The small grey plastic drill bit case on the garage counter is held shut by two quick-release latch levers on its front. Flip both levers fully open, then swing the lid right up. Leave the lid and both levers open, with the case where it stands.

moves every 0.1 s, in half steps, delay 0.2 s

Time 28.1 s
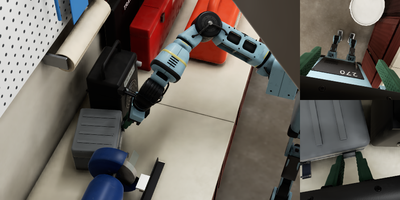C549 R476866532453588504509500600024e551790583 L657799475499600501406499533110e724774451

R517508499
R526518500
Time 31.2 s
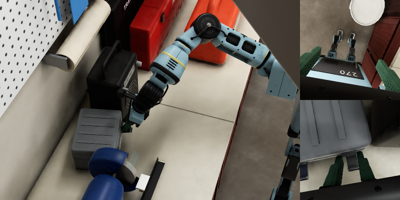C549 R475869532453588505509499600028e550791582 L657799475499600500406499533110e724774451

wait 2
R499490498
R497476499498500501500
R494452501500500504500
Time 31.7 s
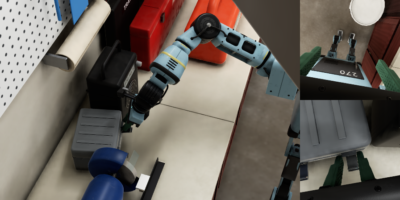C549 R475869532453588505509499600028e550791582 L657799475499600500406499533110e724774451

R487432501499500509500
R477420501500500511500
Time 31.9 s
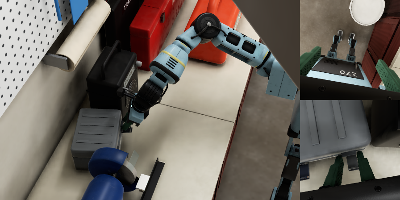C549 R475864532453588504509500600028e551789583 L656799475499600500406499533110e724774451

R466418502500500511500
R453420503501500513500
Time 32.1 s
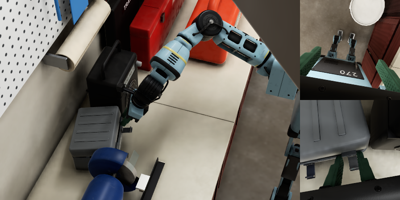C549 R473857532450587504509500600028e552786583 L657799475499600500406499533110e724774451

R445426504500500515500
R437434505501500517500
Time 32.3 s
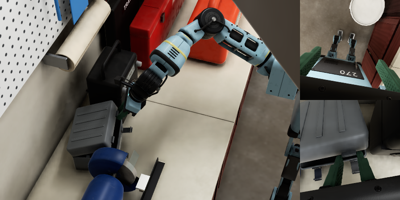C549 R467846533446584505509500600028e553785582 L657799475499600500406499533110e724774451

R428442505501500517500
R422452505501500517500
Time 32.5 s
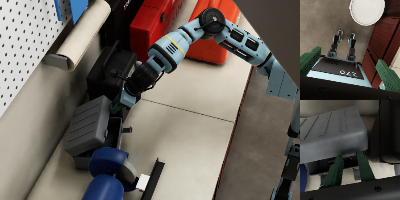C549 R462841533442581505509500600028e552785580 L657799475499600500406499533110e724774451

R417462505501500517500
R418474502501498517500
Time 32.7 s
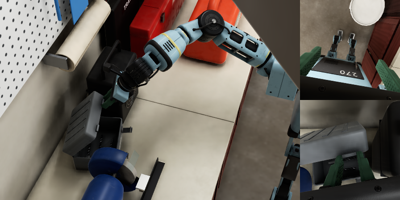C549 R454834534438578506509500600028e550787576 L657799475499600500406499533110e724774451

R420484502501500517500
R431494501500500515500
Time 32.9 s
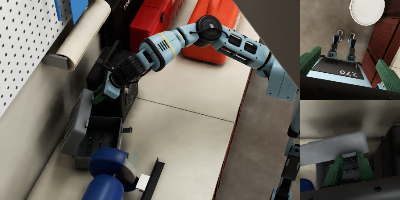C549 R445831535433574507509499600028e547790570 L657799475499600500406499533110e724774451

R444500500499498513500
R460504498499498509500
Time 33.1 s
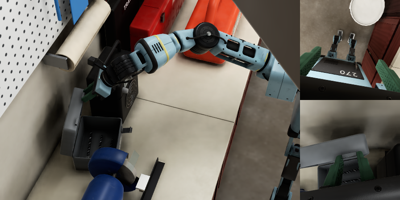C549 R437829536429570507509499600028e545793563 L657799475499600500406499533110e724774451

R475504498501500506500
R488504497499500503500
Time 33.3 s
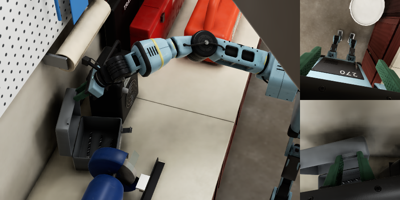C549 R431829537426567507509500600028e544796559 L657799475499600500406499533110e724774451

hold
hold
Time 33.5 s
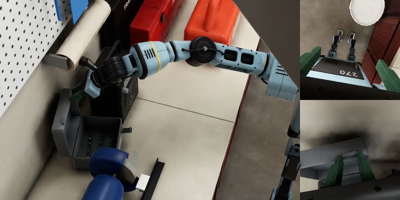C549 R429829537425566507509500600028e543798557 L657799475499600500406499533110e724774451

hold
R498502496500500500514
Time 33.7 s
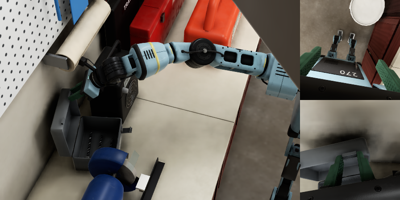C549 R429829537425566507509500600028e543798557 L657799475499600500406499533110e724774451

hold
R500500496
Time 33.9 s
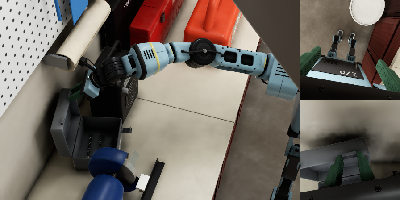C549 R429829537425565507509500600028e543798556 L657799475499600500406499533110e724774451

R500498496
R505494496
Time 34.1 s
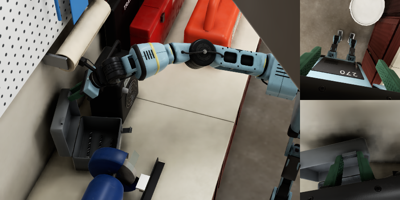C549 R429829537425565508509499600028e543798556 L657799475499600500406499533110e724774451

R510492498500500500522
R523484499
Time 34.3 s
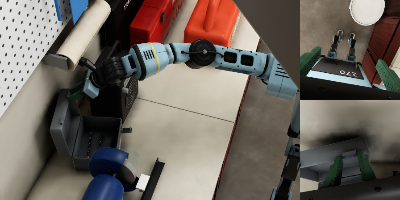C549 R429828536425565507509500600042e543797557 L656799475499600501406499533110e724774451

R539478499
R553474497e526448556
